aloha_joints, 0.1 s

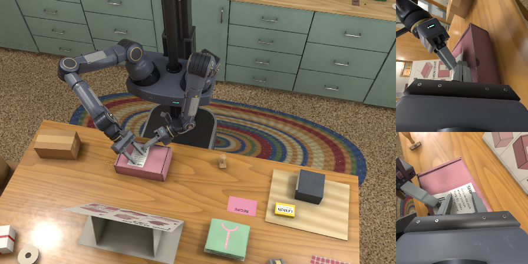R joints 30 63 57 90 132 -34 -37, 579 -16 91, 26 67 -70, 94 -35 1, 47. L joints -14 48 -16 119 -55 -55 113, 512 6 91, 56 -75 -34, -40 11 -91, 0. Torso joints 440. Base. Camera 1435 476 1627, -56 -13 -82, -22 98 -1
[-0.246, 0.845, -0.282, 2.071, -0.956, -0.953, 1.967, 0.00, 0.521, 1.106, 0.997, 1.566, 2.298, -0.597, -0.642, 0.43, 0.440, 0.000, 0.000, 0.000]

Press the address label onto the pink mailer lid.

[-0.246, 0.846, -0.280, 2.072, -0.947, -0.967, 1.953, 0.13, 0.517, 1.108, 0.988, 1.564, 2.292, -0.596, -0.640, 0.43, 0.440, 0.000, 0.000, 0.000]
